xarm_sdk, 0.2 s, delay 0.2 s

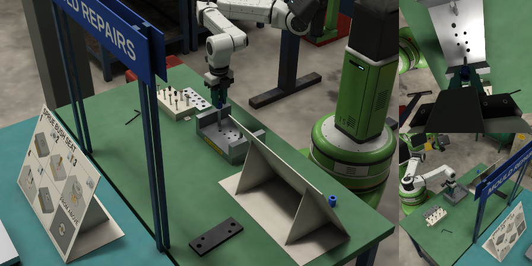R 729 43 1003, 0 0 -100, 100 4 0, 23. Base. Camera 1597 1390 2103, -40 -68 -61, -85 52 -3
arm.set_servo_cartesian([728.9, 43.1, 1003.0, -180.0, 0.2, 92.5])
arm.set_gripper_position(210)
base.move(0.0, 0.0, 0.0)

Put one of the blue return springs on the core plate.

arm.set_servo_cartesian([729.0, 43.1, 992.7, -180.0, 0.2, 92.5])
arm.set_gripper_position(3)
base.move(0.1, 0.0, 0.0)
